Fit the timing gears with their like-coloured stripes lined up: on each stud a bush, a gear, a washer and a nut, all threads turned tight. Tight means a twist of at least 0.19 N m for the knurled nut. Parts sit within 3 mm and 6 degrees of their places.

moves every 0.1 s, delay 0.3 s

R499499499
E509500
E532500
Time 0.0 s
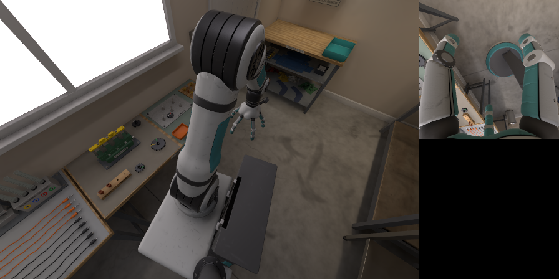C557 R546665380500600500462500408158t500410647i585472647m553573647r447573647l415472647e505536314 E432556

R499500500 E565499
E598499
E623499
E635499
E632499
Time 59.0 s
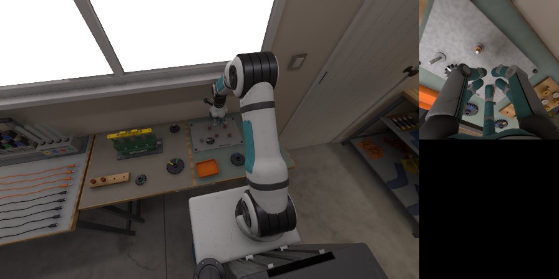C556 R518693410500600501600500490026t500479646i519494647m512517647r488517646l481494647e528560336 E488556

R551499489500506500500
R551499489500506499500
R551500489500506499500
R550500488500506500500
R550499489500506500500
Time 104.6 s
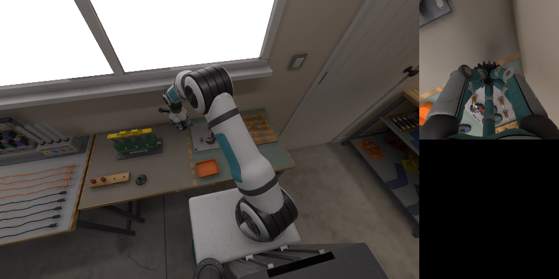C556 R460692404502599512596495529021t500482646i516495647m510514646r488516647l481493646e501564329 E488556

R536499480498533499500
R532500483498531499500
R527502486499528499500
R518503491499520500500
R510503494500512500500
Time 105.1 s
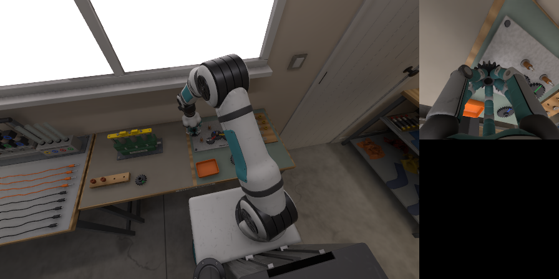C556 R480693393507600502594494466021t500482646i516495647m510514646r488516647l481493646e509558327 E488556

R504501497500506500500
hold
hold
hold
hold
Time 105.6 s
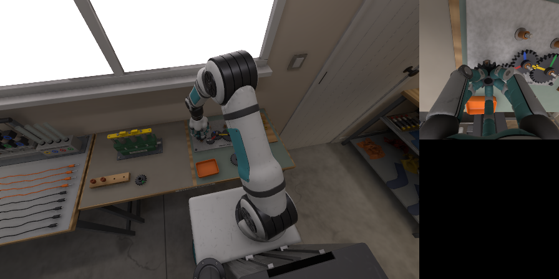C556 R486695389508600499581493442021t500482646i516495647m510514646r488516647l481493646e510557327 E488556

R502499499
hold
hold
R502498500
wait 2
R501499499500499500500t499518489r516475481
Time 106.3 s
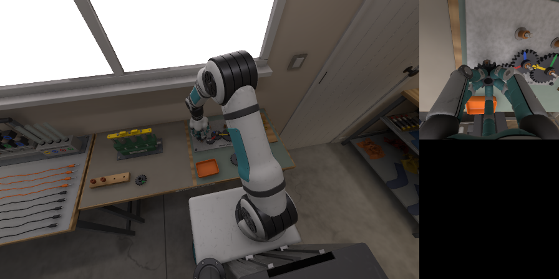C556 R487695389508600499581493442021t500482646i516495647m510514646r488516647l481493646e511557327 E488556

R501501499500498500500
R501503499500498500500
R501504499
R501503499
R501503499
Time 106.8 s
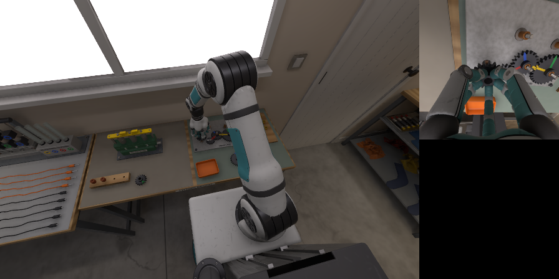C556 R487696389508600499582493444020t500482646i515495647m510514646r488515647l481493646e510558328 E488556

R501503499
R501503500
R501503500t499518489r517476481l526510482
R501503499
R501503499
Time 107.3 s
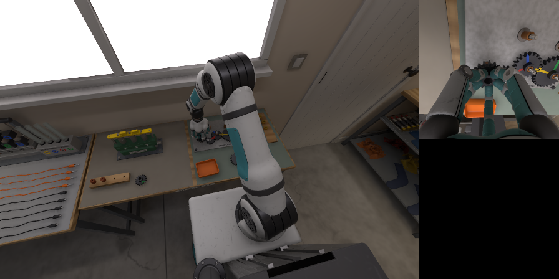C556 R487699389508600499582493444020t500482646i515495647m510514646r488515647l481493646e510559329 E488556

R501503499
R501503499
R501503499
R501503499
R501503499
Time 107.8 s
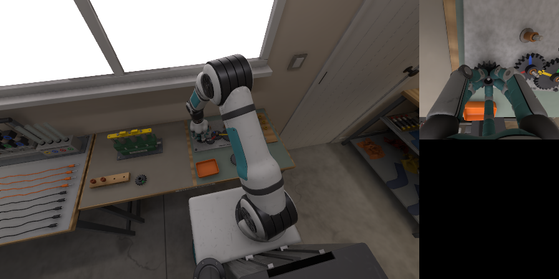C556 R487701389508600499582493444020t500482646i515495647m510514646r488516647l481493646e509560330 E488556

R501504499
R501504499t499518489i475507482l526511482
R501503499t499518489
R501503499t499518489
R501503499t499518489l526510482
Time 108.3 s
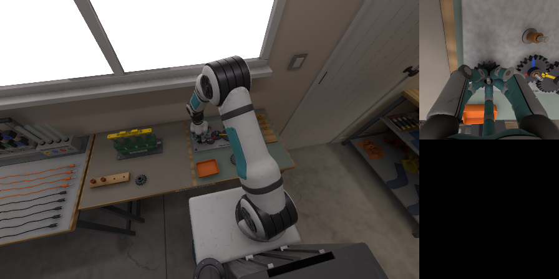C556 R487705389508600499582493444020t500482646i516495647m510514646r488516647l481493646e508563331 E488556

R501503499t499518489
R501502499t499518489
Rt499518489
Rt499518489
Rt499518489
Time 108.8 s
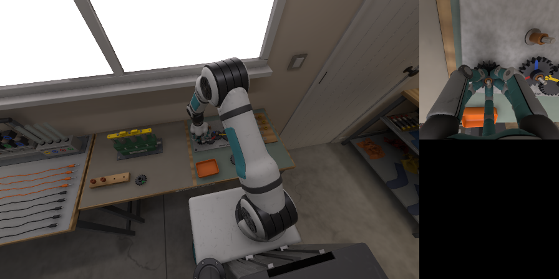C556 R487707389508600499582493444020t500482646i515495646m510514646r488516647l481494646e508564333 E488556

Rt499518489
R501500499t499509495i487504492m492489493r509487492l514505492
Rt500501500i499500500m500499500r500499500l501500500
Rt500499500i501500500m500501500r499500500l499500500
Rr499500500l499500500
Rt500499499i500500499m500500499r500500499
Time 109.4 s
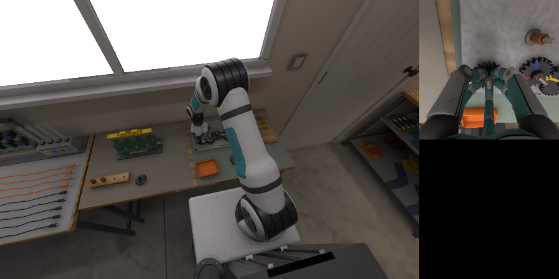C556 R486707389508600499582493444023t500481646i517495647m511515647r488517648l480493647e508564333 E488556

Rt500499500i500500499m500500499r500500499l499500500
Rt500495500i504498499m503504499r497504499l495498500
Rt500492500i508497499m504506499r496505499l493498500
Rt500491501l492497501
Rt500492501i504498500m502503500r499501500l493498501
R501497499501500502500t500494502
R502491499501500506500t500497501l499500500
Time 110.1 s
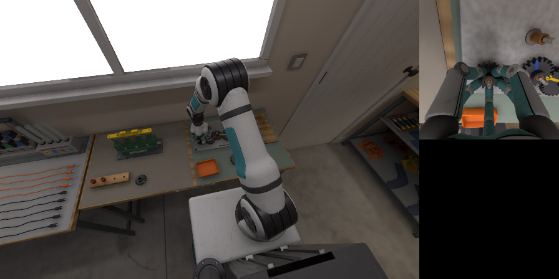C556 R486707389508600499582493444035t500475645i524493646m515521646r484522646l475492646e508564333 E488556

R503483499501500507500t500508497i491503496m495492496r506492495l511503496
R503475499t500516493i482506491m489485491r511484490l521507490
R507476495t500502501i501500501m501501501r499501501l500500501
R517484489t500498502i502500502m501502502r499501502l498500502
R529491483t500493504i511497506m506509506r494509506l490497506
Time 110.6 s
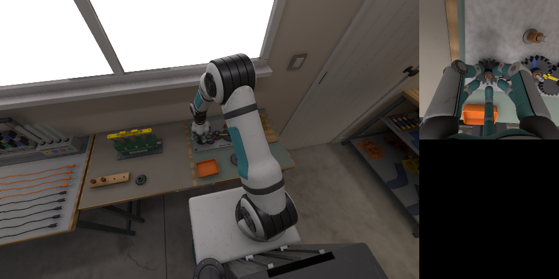C556 R487700389500600500583500444024t500478644i518494643m511515643r489515643l481494643e512558329 E488556

R539495478
R544497475
R544499474i502499500
R544500474r499501500
R544499474
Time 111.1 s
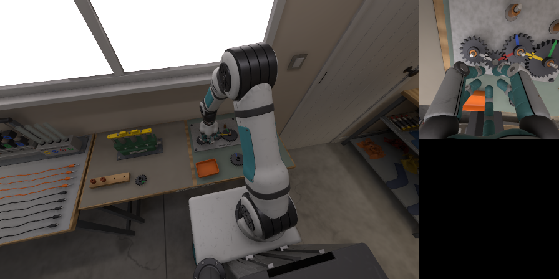C556 R503696379500600500583500444034t500474646i524492647m515520647r486520647l476492647e520550323 E488556

R544499473
R544500473
R542501475
R539501478
R530503482499500500500
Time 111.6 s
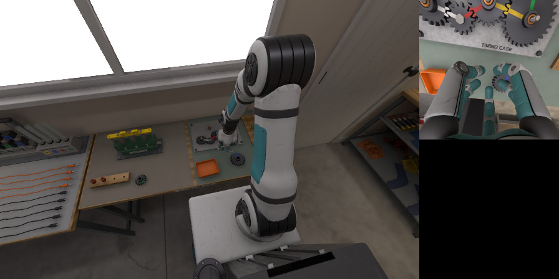C556 R527696365500600500583500444035t500474647i525492646m515521647r485521647l475492647e532543316 E488556

R519504488
R510504493
hold
hold
hold
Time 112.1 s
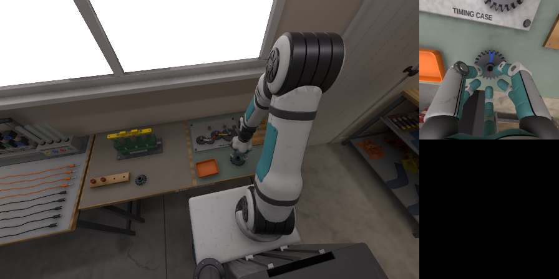C556 R540698356500600500583500444036t500474647i525492646m515521647r485521647l475492647e539542315 E488556

hold
R501505500
R501511500
R500516500
R500518499
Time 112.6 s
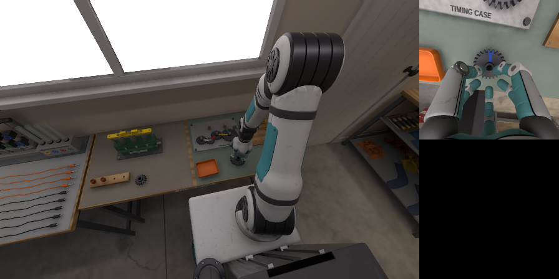C556 R541699357500600500583500444036t500474647i525492646m515521647r485521647l475492647e539543316 E488556

R500518499
R501516499501500500500
R501512499
R501508499
R500504499
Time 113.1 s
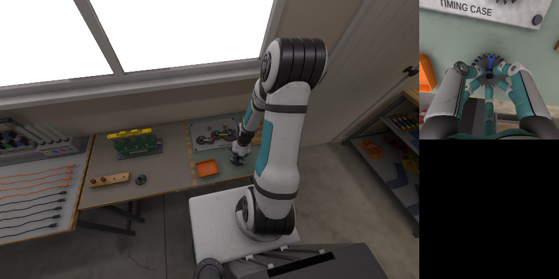C556 R540708356500600500583500444036t500474647i525492646m515521647r485521647l475492647e539549324 E488556

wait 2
Rt500502500i499500500m499498500r501499500l502500500
Rt500505500i496501500m497495500r503496500l505501500
hold
Rt500505500i496502500m497495500r503496500l505501500
Rt500505500i496502500m497495500r503496500l505502500
